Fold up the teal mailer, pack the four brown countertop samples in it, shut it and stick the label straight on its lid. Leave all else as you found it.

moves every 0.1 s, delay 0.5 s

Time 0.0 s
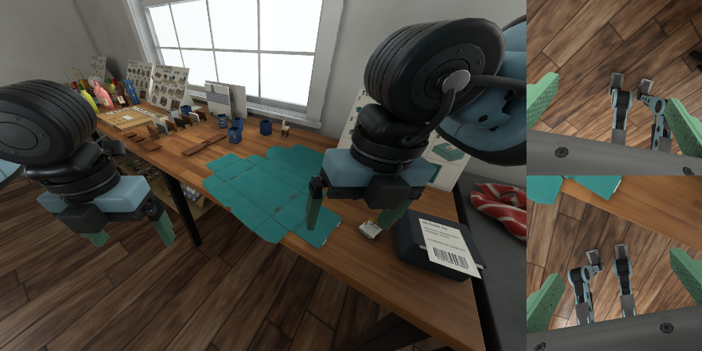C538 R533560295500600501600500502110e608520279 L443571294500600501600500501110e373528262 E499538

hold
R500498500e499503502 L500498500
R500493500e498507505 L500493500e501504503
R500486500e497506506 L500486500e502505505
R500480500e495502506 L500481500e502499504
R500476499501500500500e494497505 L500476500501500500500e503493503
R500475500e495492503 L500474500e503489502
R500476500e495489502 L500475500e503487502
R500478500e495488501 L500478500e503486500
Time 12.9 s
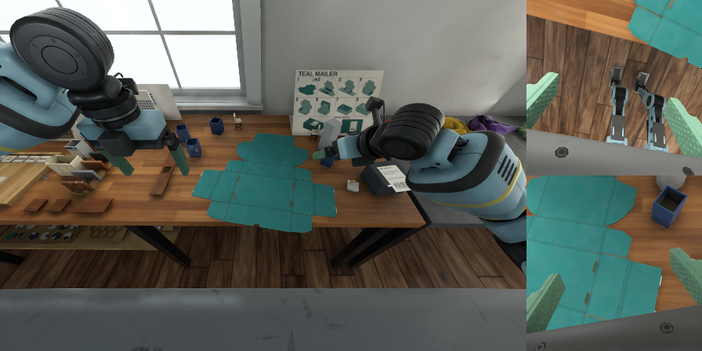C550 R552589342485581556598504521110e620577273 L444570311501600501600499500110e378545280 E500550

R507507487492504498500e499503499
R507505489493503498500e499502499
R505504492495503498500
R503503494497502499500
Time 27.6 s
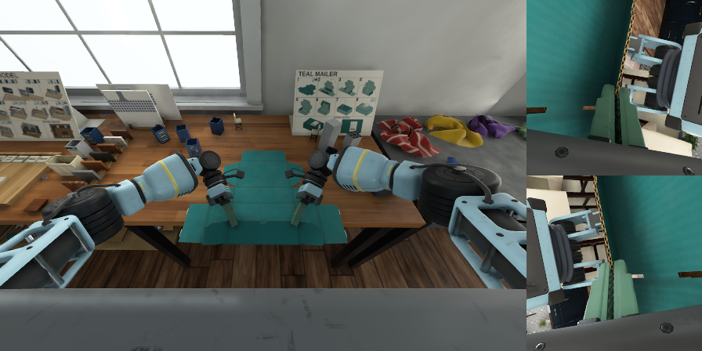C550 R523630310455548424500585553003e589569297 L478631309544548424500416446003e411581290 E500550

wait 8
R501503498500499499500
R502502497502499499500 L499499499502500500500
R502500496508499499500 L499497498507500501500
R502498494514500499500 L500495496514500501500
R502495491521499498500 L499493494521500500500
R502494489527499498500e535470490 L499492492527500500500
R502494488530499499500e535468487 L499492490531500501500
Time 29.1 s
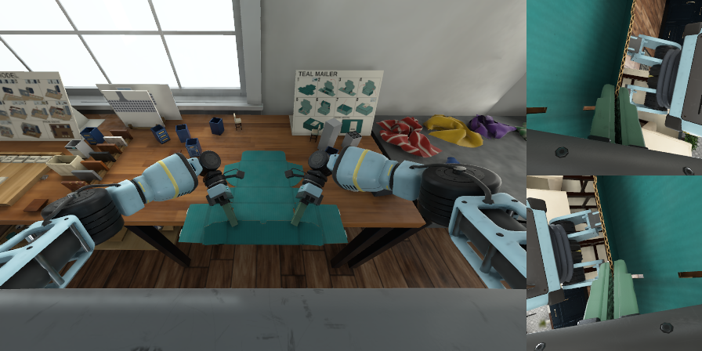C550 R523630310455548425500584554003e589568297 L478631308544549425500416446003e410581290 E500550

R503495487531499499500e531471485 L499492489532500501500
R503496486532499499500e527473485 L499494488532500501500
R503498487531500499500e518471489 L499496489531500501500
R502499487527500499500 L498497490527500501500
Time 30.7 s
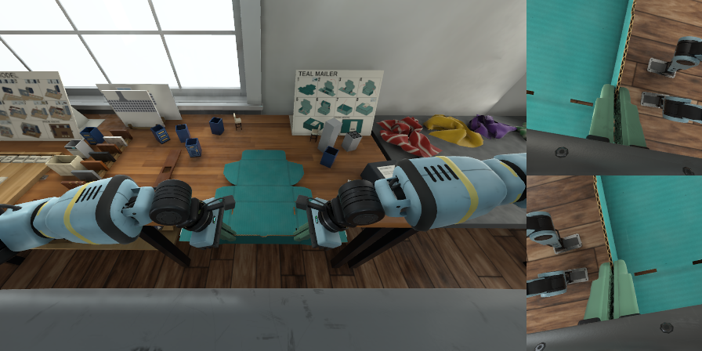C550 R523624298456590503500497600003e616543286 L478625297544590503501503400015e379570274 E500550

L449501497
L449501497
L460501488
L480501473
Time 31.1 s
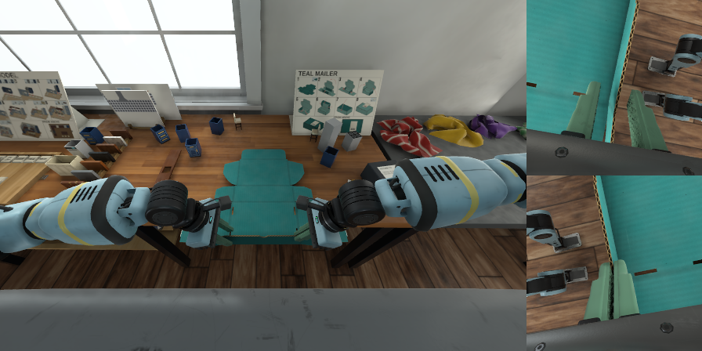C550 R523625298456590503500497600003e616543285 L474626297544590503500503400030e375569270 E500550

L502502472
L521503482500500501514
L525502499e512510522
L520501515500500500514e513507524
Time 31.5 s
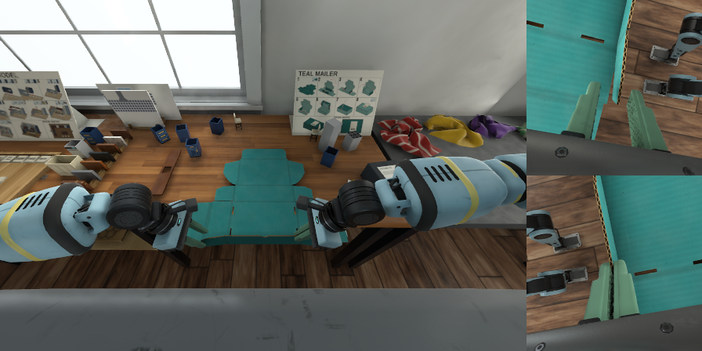C550 R524625298456590503500497600003e617543285 L451627294544590503500503400030e362561253 E500550

L515500524
L516500525
L521500523
L527500517500500500494
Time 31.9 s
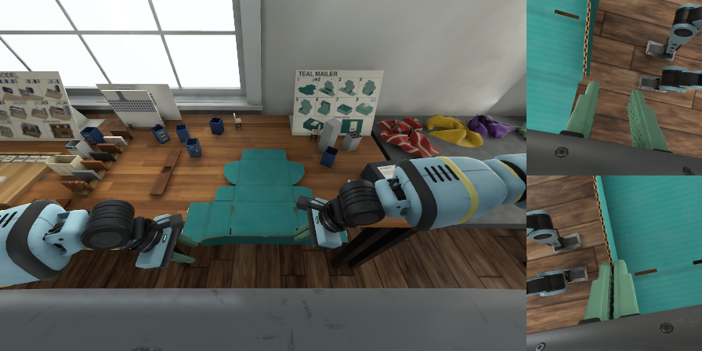C550 R523625298456590503500497600003e616543286 L456628287544590503500503400044e363563254 E500550

L529500510
L530500505500500499480
L526500501
L520501497500500500484
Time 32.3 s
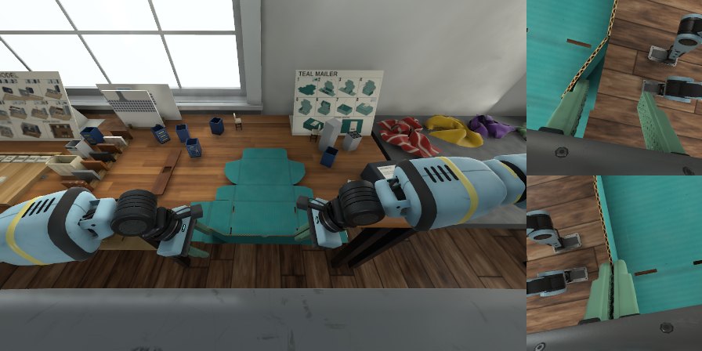C550 R524625298456590503500497600003e617543285 L463628296544590503500503400052e370567265 E500550

L513500496
L507500496
L503500497
hold
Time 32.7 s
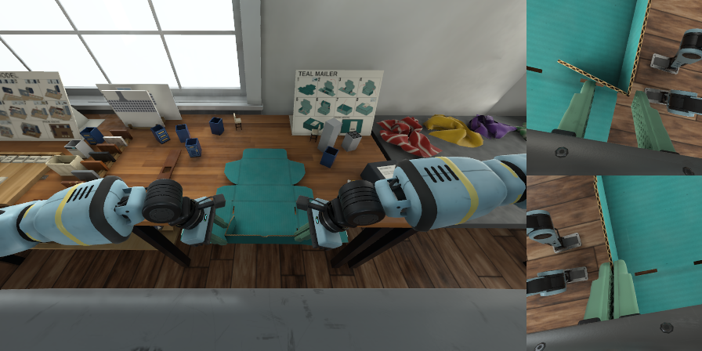C550 R524625298456590503500497600003e616543285 L475628300544590503501503400030e379571274 E500550

L500500499500500500484
hold
hold
hold
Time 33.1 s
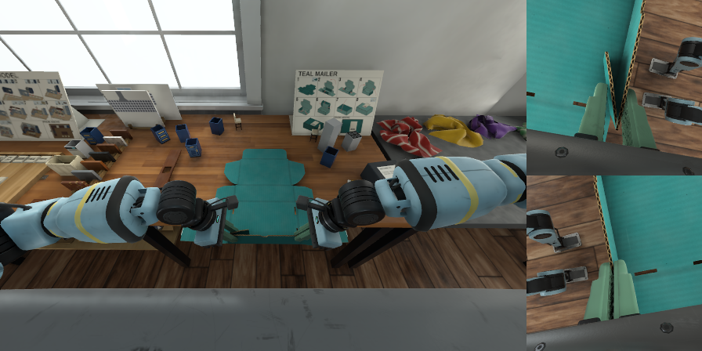C550 R523625298456590503500497600003e616543285 L480628299544590503501503400016e381573276 E500550

R500501499500500500512
hold
R500500500
hold
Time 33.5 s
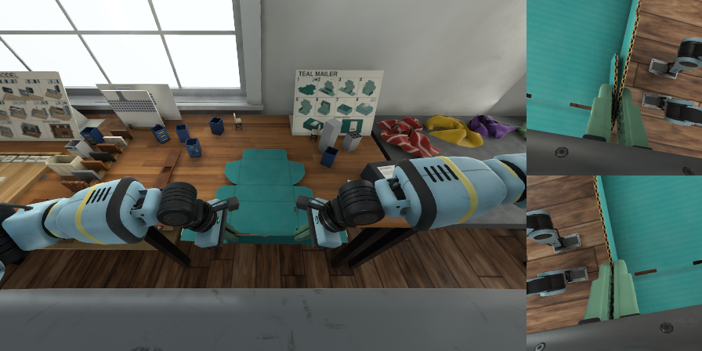C550 R523625298456590503500497600003e616543285 L480628298544590504501504400007e381573276 E500550

R502501501500499500516
R509504500
R519507499e512498489
R534505498e524498476
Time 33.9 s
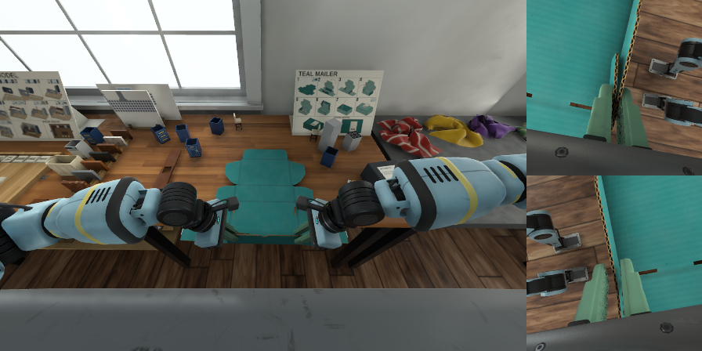C550 R523625298456590503500497600015e616543285 L480628298544590503501503400007e381573275 E500550

R546501498e536504460
R552500497e538508451
R548501493e533510450
R529502480e523508460
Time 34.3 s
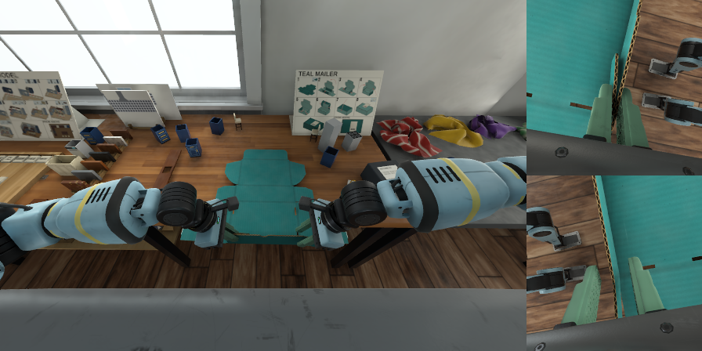C550 R528627298456590502499497600031e619543283 L480628298544590503501503400007e381573275 E500550

R509502470e513504475
R488502477
R475502490500501499514
R477501507
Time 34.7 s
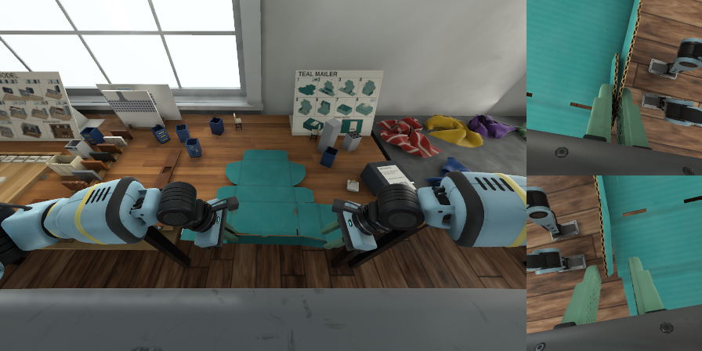C550 R549627296456590502500497600031e635546263 L480628298544590503501503400007e381573275 E500550

R484501520500500500515 L500501501
R485500526
R481500525
R476500520
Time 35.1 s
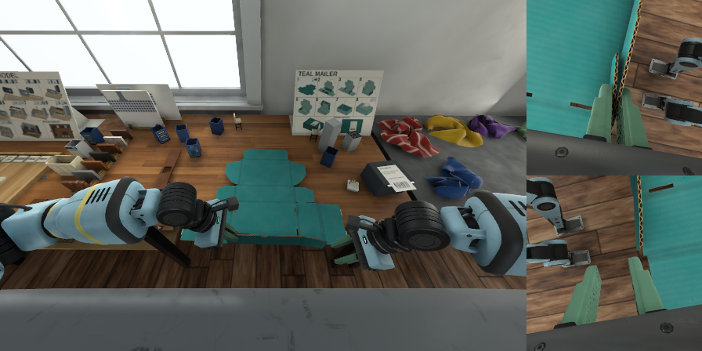C550 R546628287457590503500497600037e636547261 L480628298544590503501503400007e381573276 E500550

R471500513500500500494e477500528
R469501507e475501527
R470502503500499501484e476503523
R477500500e483504515
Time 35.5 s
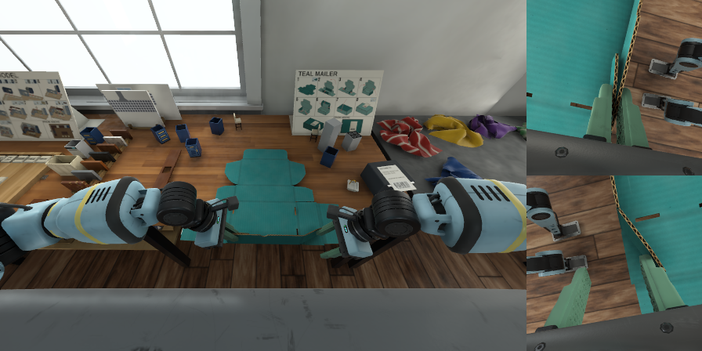C550 R539628297457590503500497600052e629548272 L480628299544590504501503400007e381573275 E500550

R484500496500499500484
R491500495
R495500496
hold
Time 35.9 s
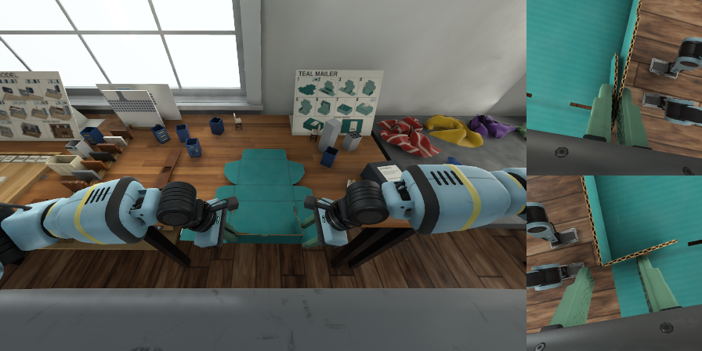C550 R526628300457590503500497600032e619548283 L480628299544590503501503400007e381573275 E500550

hold
R500500500500500500484
hold
hold
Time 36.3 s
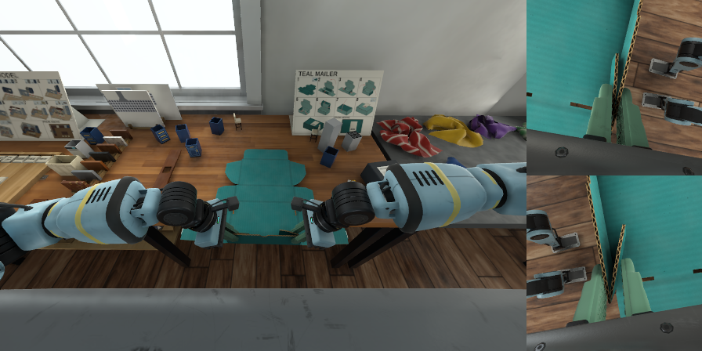C550 R521628299457590502499497600016e615550286 L480628298544590503501503400007e381573276 E500550

hold
R501500501500499500517 L499501502500501500517
R503500504500499500531 L497501504500501500531
R509500506 L491500507
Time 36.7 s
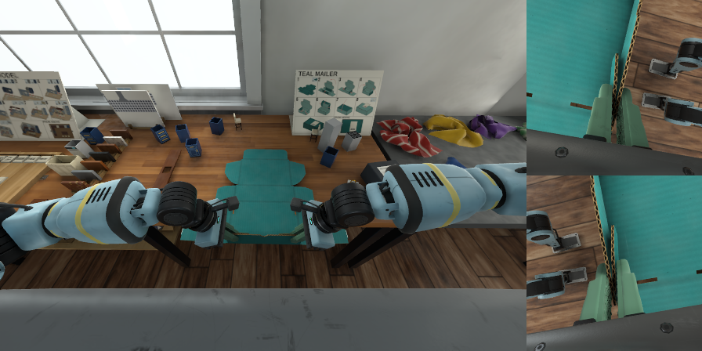C550 R521628299457590503500497600007e615550286 L480628298544590503501503400007e381573276 E500550

R516500507500500500511 L484499507500500500516e489491493
R524500504 L476500504e483489487
R530500501 L471500501e479489481
R532498499 L469498499e478489479
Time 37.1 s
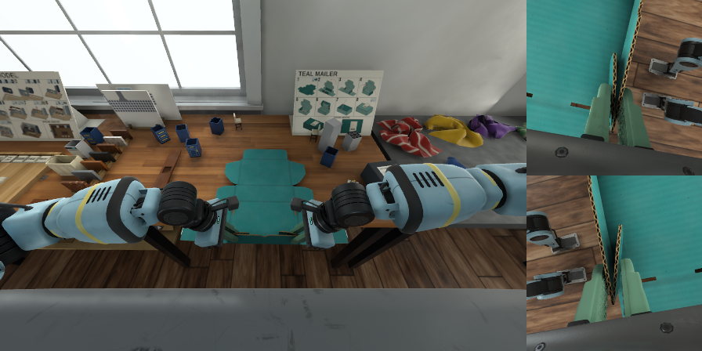C550 R522628300457590503500497600029e616550286 L479628299544590503501503400024e381573275 E500550

R531496499501500500504 L469495499502501500504e479487478
R529492501507499500500 L471492501508501500500
R525488505514499500500 L475489505515500499500
R517491507520500501500 L483490507520500499500
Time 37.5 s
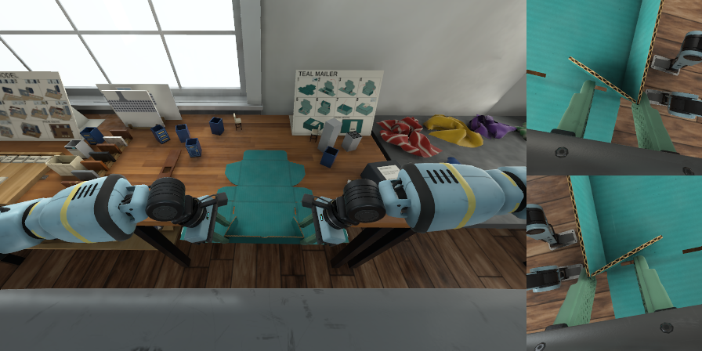C550 R532628301457590503500496600040e623548279 L470628301544590503501503400040e374569270 E500550

R509493510525500501500 L490492510525500500500
R505494512526500500500 L495495512526500500500
R504495514527500501500 L495496513526500499500
R504498513526500501500e507524476 L495498513526500499500
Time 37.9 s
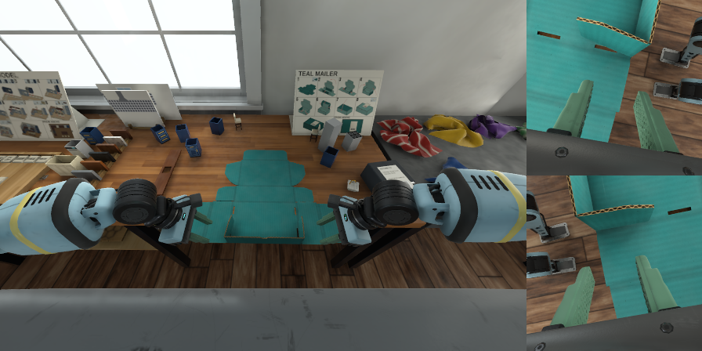C550 R544625302456589513499486599044e633546266 L457625302544589514500515401044e365563258 E500550

R505500511525500500500e505527477 L496500511525500500500e498517479
R505502505524500500500e504525478 L497502506524500500500e499522476
R502503498522500500500e502523479 L498504498522500500500e500521474
R501503491521500500500 L499503491521500500500e501519473
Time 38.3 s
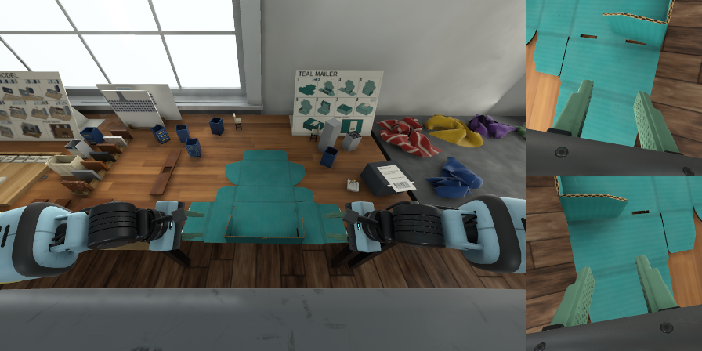C550 R547622307455577546500449586044e639551256 L454622307545577546500551414044e361563248 E500550

R499504482519500500500 L501504482518500501500e501517474
R496505474517500500500 L503505474517500501500
R494504471516500500500 L504504471517500500500
R496507472516500500500 L503507472516500500500
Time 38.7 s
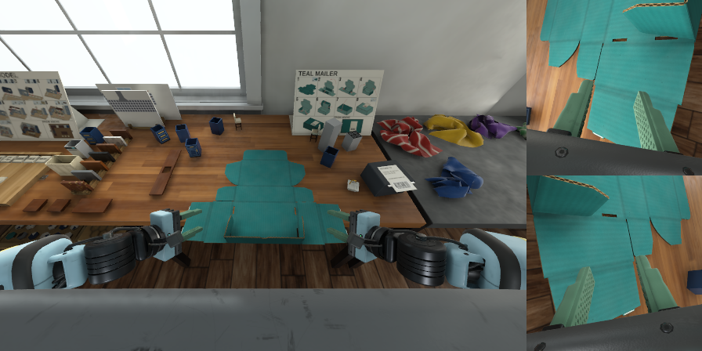C550 R549623309455556569500422563044e640562246 L452622309545556570501578437044e360571238 E500550

R498510473517500500500 L502511473516500500500
R498512473517499500500 L502512473517500500500
R498510478513499500500 L502509478514501500500
R498504490506500500500 L502504490
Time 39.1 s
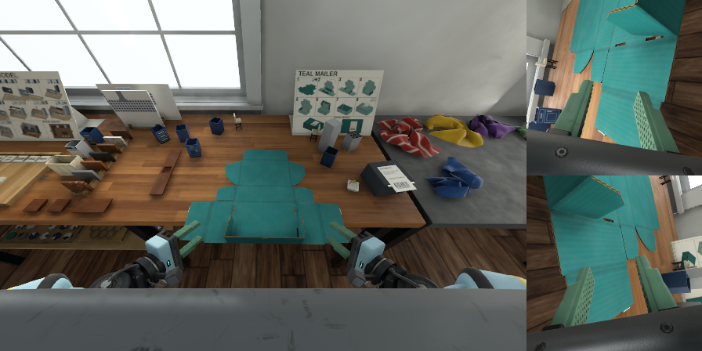C550 R548625299455537581500409541044e640570240 L453625299545536582500592460044e361577227 E500550

hold
R500500501 L500500501
hold
R498506504504500500500 L503506504504500500500
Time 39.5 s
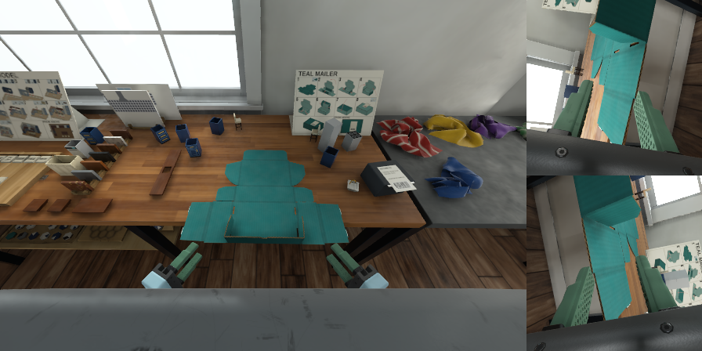C550 R547629288454517587500402519044e637578236 L454629287545517588500598481044e364584219 E500550

R493518511511500500500 L509517513511500500500
R489521520513501500500 L514521522513501500500
R489515528510501500500 L514515529510501500500
R491508529505500500500 L511508529505500500500e515517516
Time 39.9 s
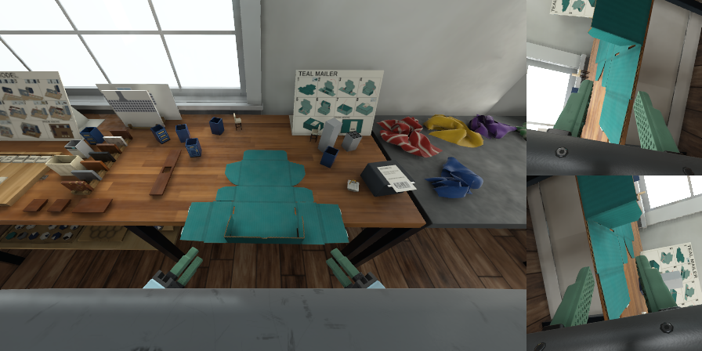C550 R547630288455515588500401517044e637579235 L454630287545515588500599483044e364584218 E500550

R494504522 L507503523e509509514
R497501513 L504501513500500500500
R499500505
L500499501
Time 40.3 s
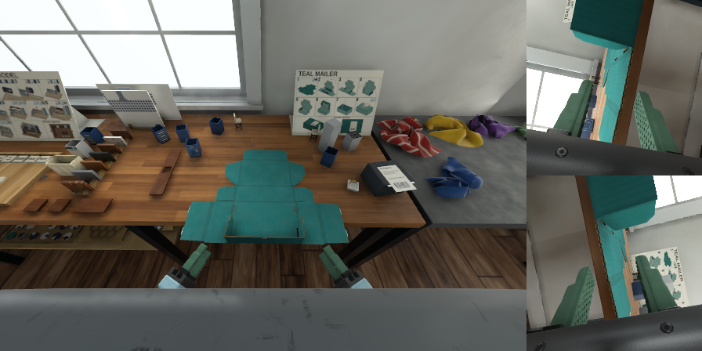C550 R543637295455502589500400502044e629590240 L459637296546501589500600499044e372596221 E500550

hold
R500500500500500500460 L500500500500500500460
R500500500500500500460 L500500500500500500460
R500500500500500500460 L500500499500500500464
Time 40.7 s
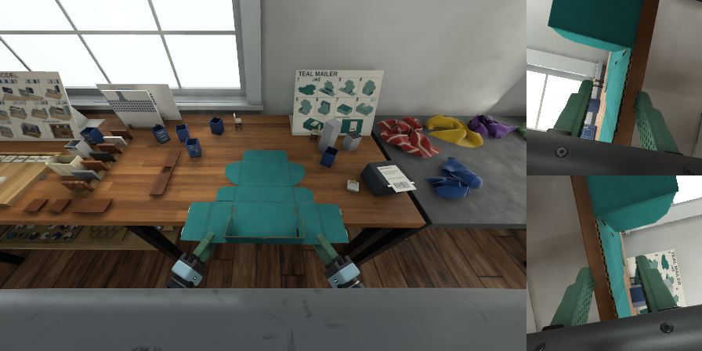C550 R541638302455501589500400501044e627592243 L461638303546500589500600500044e375599225 E500550

R500500500500500500471
L500500500
hold
hold
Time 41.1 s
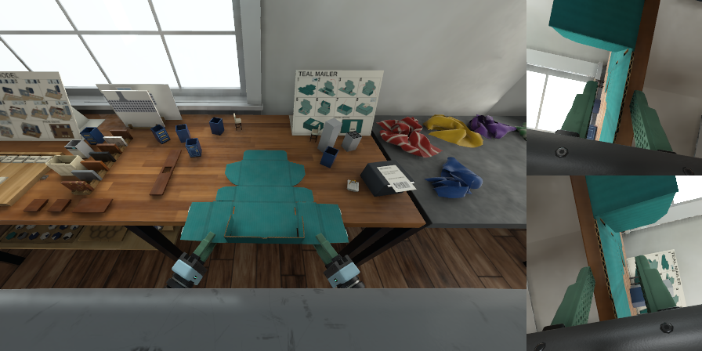C550 R541638302455501589500400501029e627592243 L461637303546500589500600500021e375599225 E500550

hold
R500493503494500500500 L499493503494500500500
R499486506488500500500 L498486506488500500500
R499482508485500500500 L498482507485499500500
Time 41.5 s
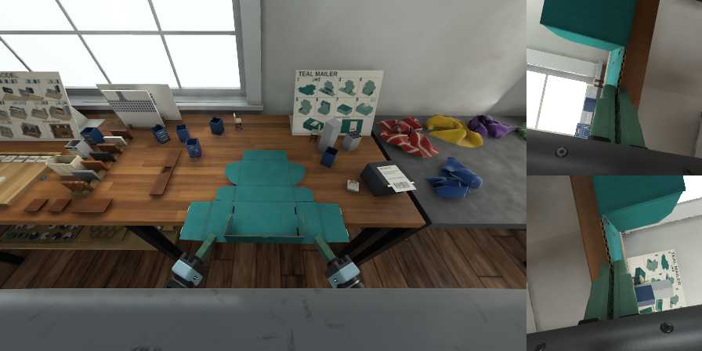C550 R541638302455500589500400501002e627592243 L461638303546500589500600500002e375599225 E500550

R500480509483500500500 L499480508483499500500
R500480510481500500500 L499479510482500500500e486478521
R500481511481500500500e510473514 L499481511482500500500e487476527
R500482512481500500500e508472517 L499482511482500500500
R500483513481500500500e506473516 L499482513481500500500
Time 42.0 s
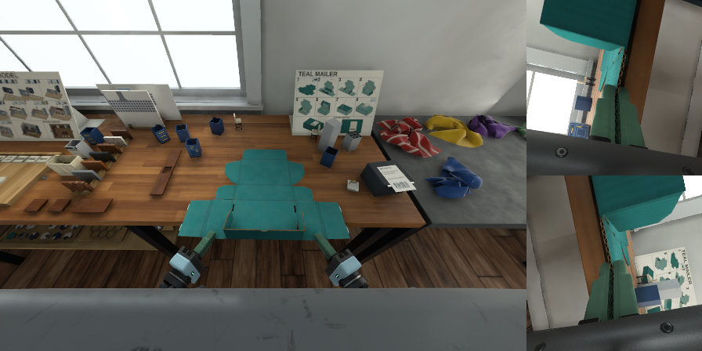C550 R541633305455513588500401515002e631587243 L461633305545513588500599485002e371595225 E500550

R501484514481500499500 L499483514481500500500
R501484516481499499500 L500483515481500499500
R501486516481500500500 L499485515481500499500
R501487517480500500500 L499485516481500500500
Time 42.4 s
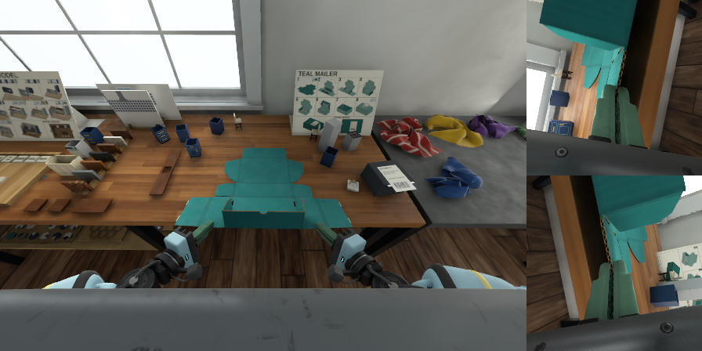C550 R541623309455537582500409541002e635575248 L461623309545536582500591459002e366585236 E500550

R501487517480500500500 L499486516480500500500
R501488516479500500500 L499487515479500499500
R501490515479500499500 L499488514479499499500
R502490512478501499500 L499489512478499499500
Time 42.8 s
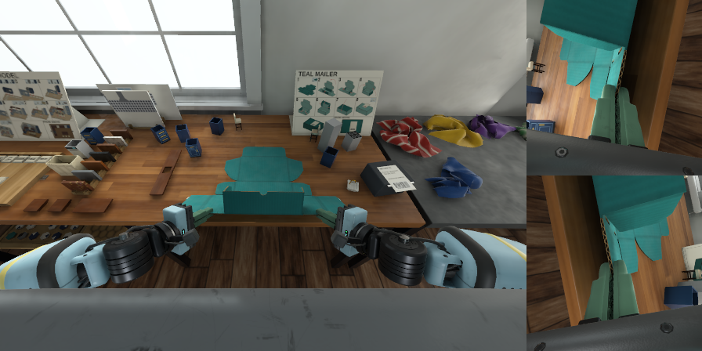C550 R540616316455557569500423564002e636565256 L461616316545557569500577436002e365576248 E500550

R502491507476501499500 L500489507476500499500
R502493504474501499500 L499490504474500500500
R502495503470501499500e484486524 L499492503471499500500
R502497503467500499500 L499495503468499500500
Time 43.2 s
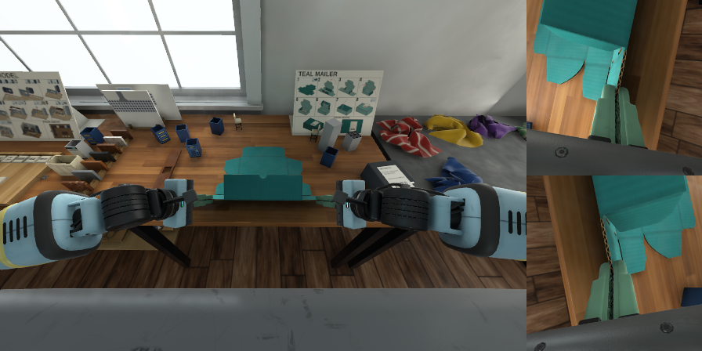C550 R540610323454575548499445584002e634554264 L460610322545575549500555416002e367569259 E500550

R502501503467500498500 L499499504467499499500
R501505502467500498500 L499503504467499499500e526500527
R501510501466500498500 L499507503467500500500e529502526
R502514501467500498500 L499512502467500500500e532504525
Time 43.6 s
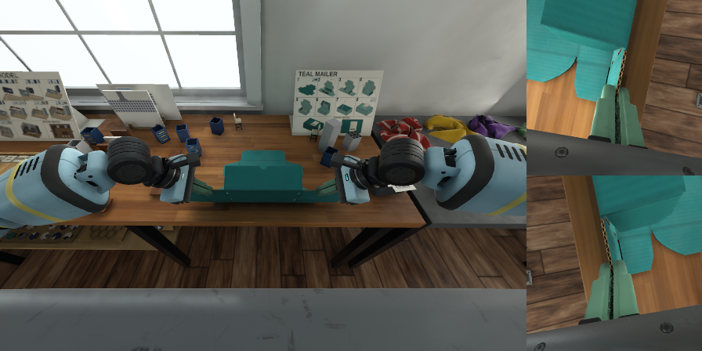C550 R540606325454587517500481598002e629547273 L461606324545588517500519402002e373565270 E500550

R502520502467500498500 L499518502468500500500e536508523
R502524502469500498500 L499521503470500501500e540511521
R502526500473500498500 L499523502473499501500
R502523499478500498500 L499520501478500501500
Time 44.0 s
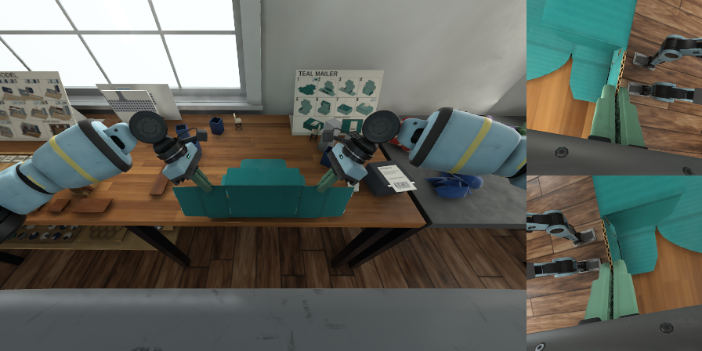C550 R540606326454585474499530596002e617549285 L461606326546585474500471404002e384565282 E500550

R502514499487500498500 L499511500488500501500
R502505498498499498500 L499503500499500501500
R502495497511499498500 L499492499511500501500
R502486497520499498500 L499483499521500502500
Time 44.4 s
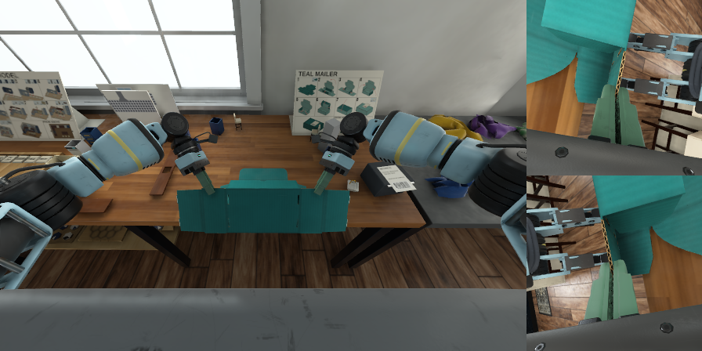C550 R540615327454564439499569572002e599559295 L461615326546564439500431428002e401570291 E500550

R502480498527500498500e542470482 L499477498528500501500
R501480497530500498500 L499478497530500501500
R501483497531500499500 L499481498532500501500
R502489498531500499500 L499487499532500500500
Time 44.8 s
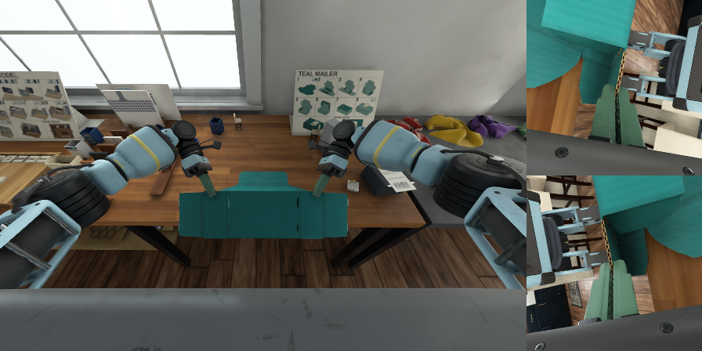C550 R540616327454561436499572569002e597561295 L461616326546561435499427431002e404571292 E500550

R502493498531500499500 L499491499532500500500
R502497497532500499500e528490473 L499495498533500501500
R502501497533500499500 L498499497533500501500
R502504497532500499500 L498503497532500501500
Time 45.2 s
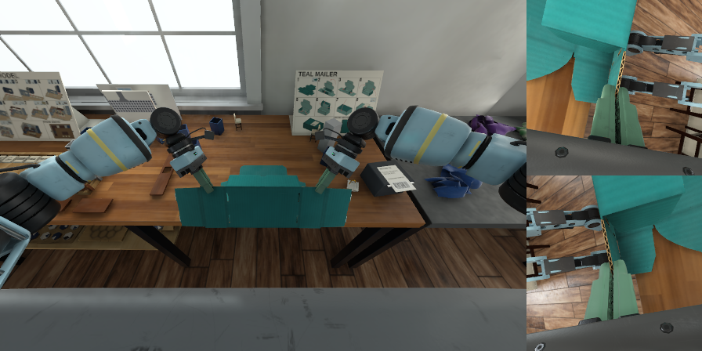C550 R540607326454583468500536593002e615550287 L461607326546583468501464407002e386565284 E500550

R502507498529500499500 L498505498530500501500
R502510497526500499500 L498508498527500501500
R502511493524500500500 L498509494525500500500
R502511489523500500500e511526476 L498510488523500500500
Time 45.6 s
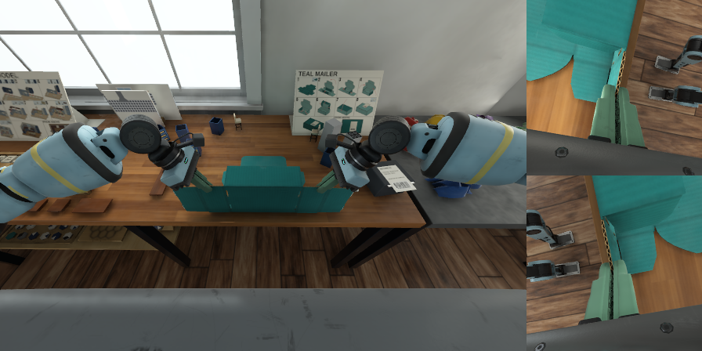C550 R540605325455589511500488599002e627545275 L461605325545588510501511401002e374563272 E500550

R502513485522500500500e510533472 L499511484522500500500e491518470
R502514484521500501500e508534471 L499512484522500500500e494525468
R502515484521500501500e506534470 L499513484522499500500e496526467
R502515485520500501500e503533470 L498514485521499500500e498522468
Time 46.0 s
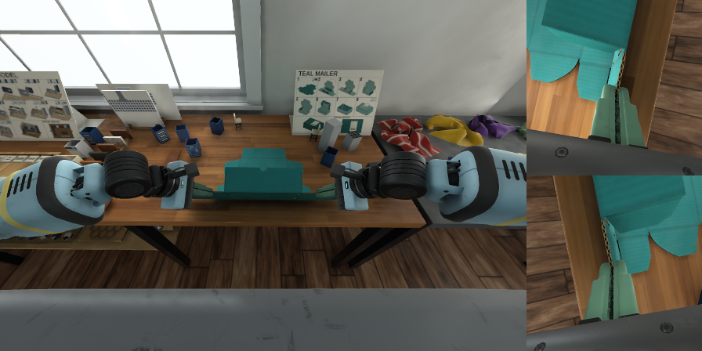C550 R540609323455576548499447585002e633550266 L461609322546575548500553415002e368566261 E500550

R502517485520500501500e501531469 L498515485520500500500e500521469
R502519485519500500500e499531469 L499517486520500500500e503522468
R502518487519500500500e497529469 L499517487519500500500e506524466
R502519488519500501500e494528469 L499517488519500500500
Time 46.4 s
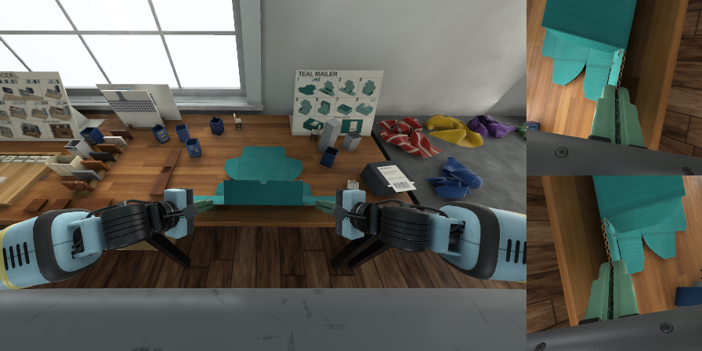C550 R540615317455560566499426567002e636565256 L461615316545559566500574433002e365576248 E500550

R502519489518500500500e492528470 L499517489518500500500
R502519490517500500500e490526473 L499517491517500500500
R502520491516501500500 L499517492517500500500
R503519493516501500500 L499516493517499500500e518522473
